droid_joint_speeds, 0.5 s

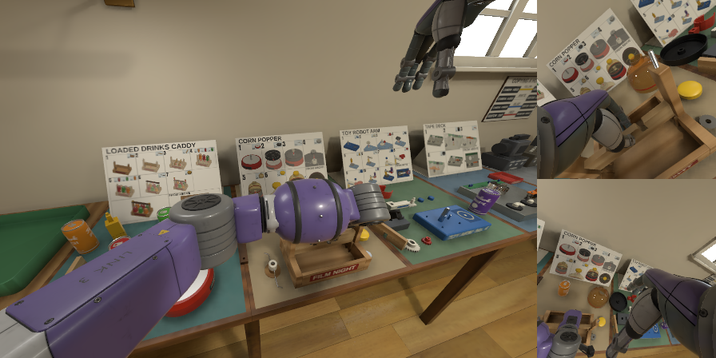R joints 146 34 -66 81 -102 106 -137, 555 -163 488, 0 0 -100, 100 0 0, 96, tips 15 -12 123, 21 106 124, 4 106 125, -13 107 122. L joints 107 -2 -85 72 39 -95 92, 589 -87 94, -2 2 -100, -93 -36 1, 8, tips 15 -33 124, 21 -56 125, 4 -56 125, -13 -55 121. Torso joints 379. Base. Head 10 30. Camera 191 16 503, 85 16 -50, 18 -98 0

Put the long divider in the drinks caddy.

[0.00, 0.00, 0.00, 0.00, 0.00, 0.00, 0.00, 0.00, 0.000, 0.000, 0.000, 0.000, 0.000, 0.000, 0.000, 0.000, 0.000, 0.000, 0.000, 0.000, -0.03, 0.00, -0.01, -0.01, -0.02, 0.02, 0.01, 1.00, 0.000, 0.000, 0.000, 0.000, 0.000, 0.000, 0.000, 0.000, 0.000, 0.000, 0.000, 0.000, 0.000, 0.000, 0.000, 0.000, 0.00, 0.00]
